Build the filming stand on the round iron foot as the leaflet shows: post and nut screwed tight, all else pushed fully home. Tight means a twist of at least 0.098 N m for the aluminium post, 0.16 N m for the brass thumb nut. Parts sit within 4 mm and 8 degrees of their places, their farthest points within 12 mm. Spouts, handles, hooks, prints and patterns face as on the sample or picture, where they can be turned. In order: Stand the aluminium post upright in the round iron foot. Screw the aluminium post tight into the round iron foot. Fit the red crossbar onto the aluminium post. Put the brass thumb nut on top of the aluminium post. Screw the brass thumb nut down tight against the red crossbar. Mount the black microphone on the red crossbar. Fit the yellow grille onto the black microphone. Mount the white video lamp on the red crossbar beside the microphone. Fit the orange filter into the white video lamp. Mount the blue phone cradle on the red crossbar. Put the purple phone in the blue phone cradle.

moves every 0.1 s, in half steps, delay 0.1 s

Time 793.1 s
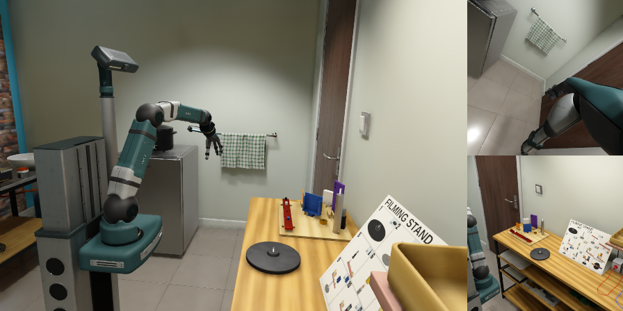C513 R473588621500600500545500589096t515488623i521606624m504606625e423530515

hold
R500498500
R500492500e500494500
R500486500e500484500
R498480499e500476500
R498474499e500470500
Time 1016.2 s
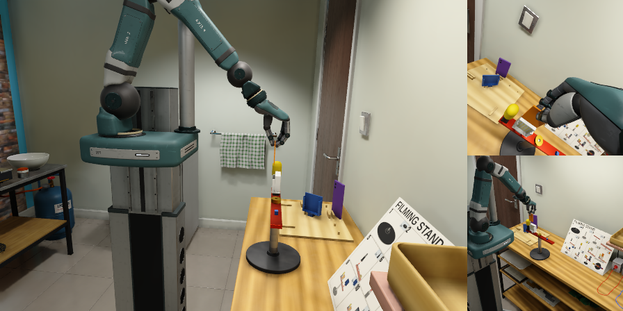C513 R533546474504599510599498484000t515540624i524553625m506553625e439433472

hold
hold
hold
hold
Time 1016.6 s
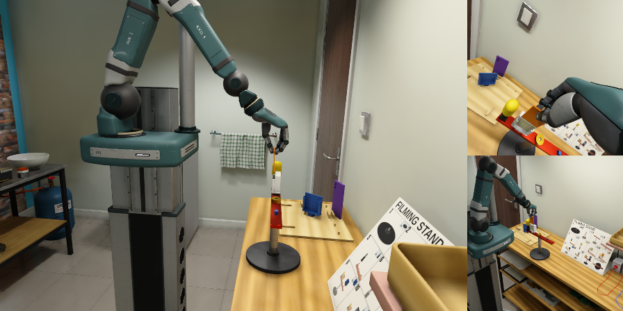C513 R533550473506599510599496483000t515540624i524553625m506553625e442434471

hold
hold
hold
R497506500
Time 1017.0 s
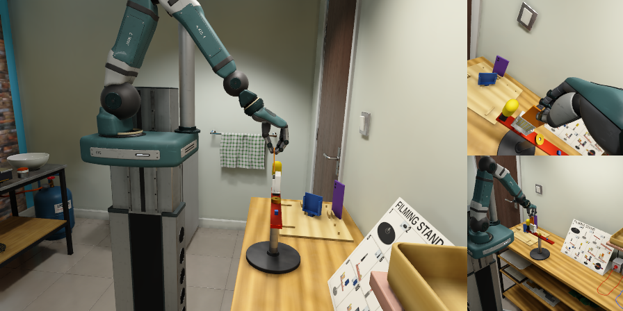C513 R533550473506599510599496483000t515540624i524553625m506553625e442434471

R496512502
R496514502
R497512500
R503512500
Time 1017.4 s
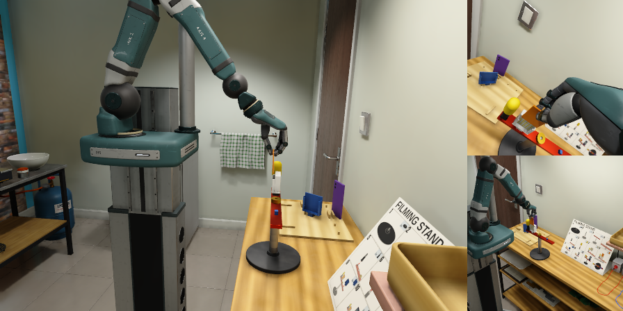C513 R533552473506599510599496483000t515540624i524553625m506553625e443434471

R508510499
R511510499
R508510499
R504510498
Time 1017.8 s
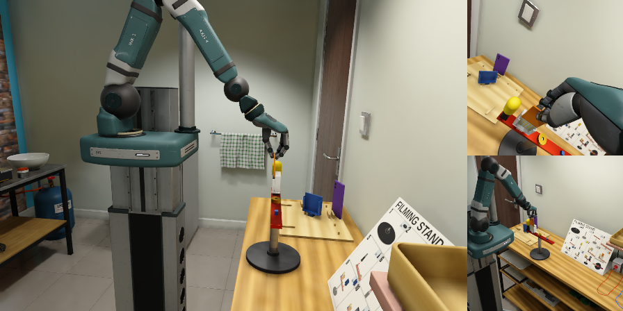C513 R534554473506599510599496483000t515540624i524553625m506553625e446435471

R501512498
R500514500
R499512502500500503500
R500508500
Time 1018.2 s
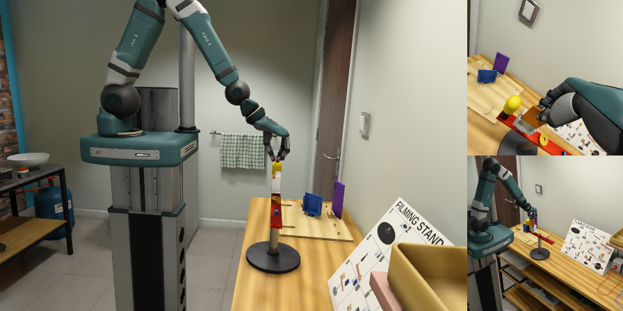C513 R535557473506599510599496483000t515540624i524553625m506553625e448436471

hold
hold
hold
R500512500499500504500t503526488i496487495m499488494
R500524500500500507500t504531484i496485493m499485492
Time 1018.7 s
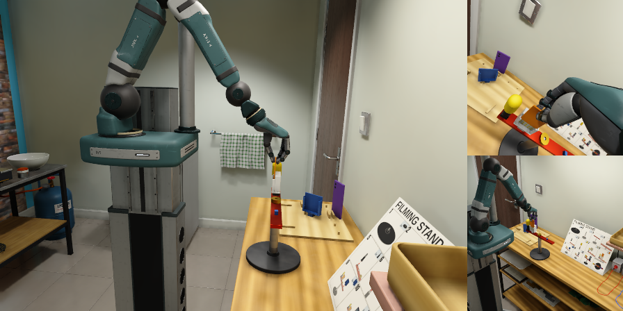C513 R535557473505599510599497483000t515540624i524553625m506553625e449437471

R500530500t504531484i496484493
R500530500500500503500m500485491
R498530499
R498530499
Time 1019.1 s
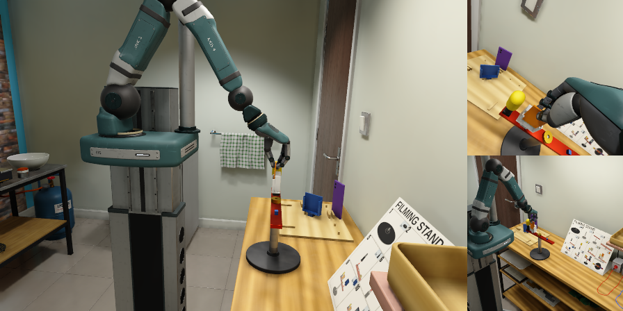C513 R535562473502600510599500483000t514541624i523553625m504553625e453439471

R500520500
R498510499
hold
hold
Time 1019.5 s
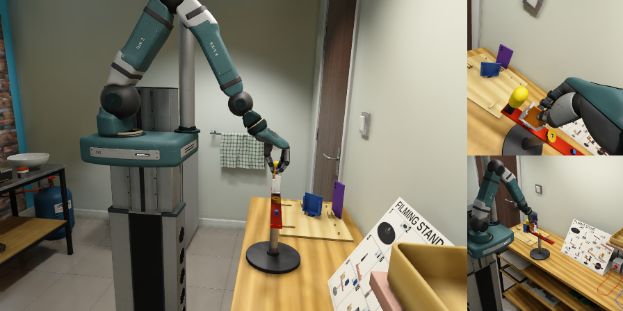C513 R535566473502600510599500484000t514541624i522552625m503553625e456440471

R501502498t504524489i498488495m502487493
Rt501509497i500496498m501496498
R500500500t500499500i500501500m500501500
R498498499t500497500i500503500m500503500
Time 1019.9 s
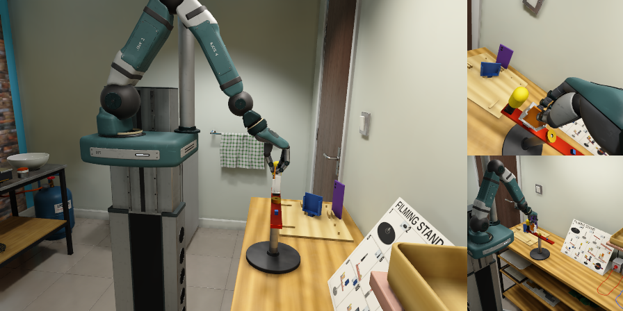C513 R535566473501600510599500484000t513540624i523553625m503553625e456440471

R500482497t500496500i500505500m499505500
R501466496t501495500i500507500m500507500
R500472497i500505500m502504500
Rt501498500i501503500
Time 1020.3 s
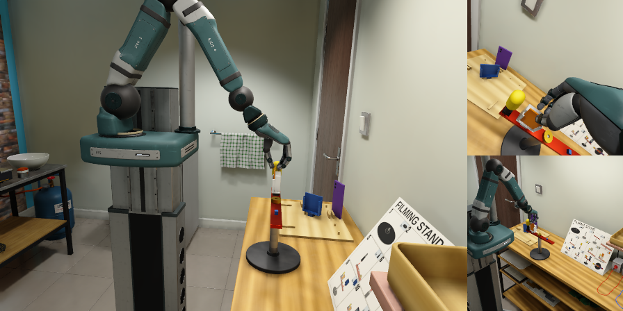C513 R535561473501600510599500483009t514535624i523559625m502559625e453439471

Rm502500500
Rt501500500m502500500
hold
hold
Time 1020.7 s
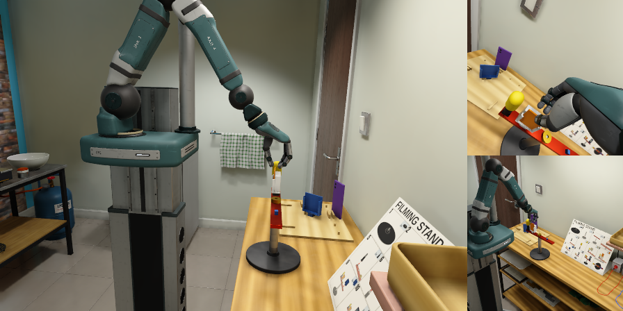C513 R535561473501600510599500483012t515534624i524561625m505560625e452438471

Rt500504500i500495500m501496500
hold
Rt500504500i500495500m500496500
Rt500504500i500495500m500496500
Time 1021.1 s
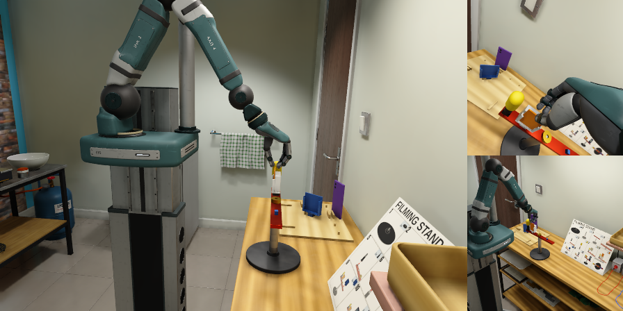C513 R535561473501600510599500483005t515537624i524557625m507557625e452438471

Rt500504500i500495500m500496500
Rt500504500i500495500m500496500
Ri500498500m500499500
R500502500t501508497i498494498m500496498
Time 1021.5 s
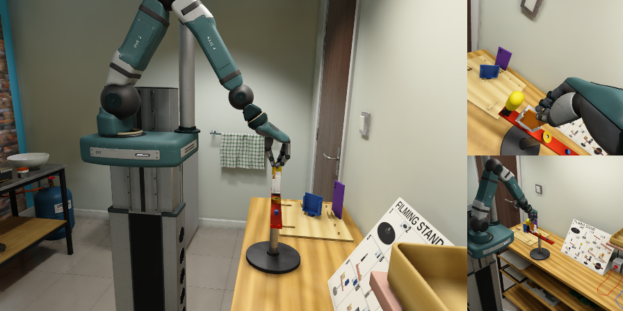C513 R535561473501600510599500483000t515541624i524552626m506552625e452438471

R500504500t502520491i497489495m499490495
R500506500t503524489i496488494m499488494
R500510500t502514495i498493497m499493497
R498512499t501506498i499497499m499498499
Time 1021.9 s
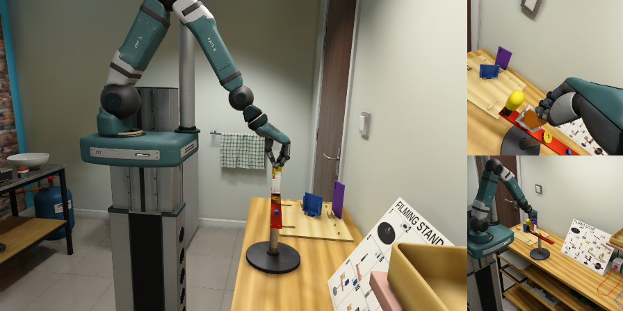C513 R535562473501600510599500483000t516544623i523550625m508550624e453438471

R498512499t500500499i501499500m498501501
R498516499t500503499i499497499m499499500
R500516500m499498499
Ri498495499
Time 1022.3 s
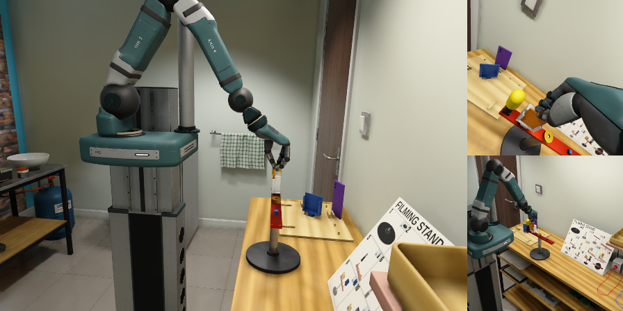C513 R535563473502600510599500483000t516544623i524551626m506551625e454439471

hold
R498516499
hold
R498508499t500501500i499497499m500499499
R500490500t500495501i501506501m501504500
R500474500t500488501i500510500m501510500
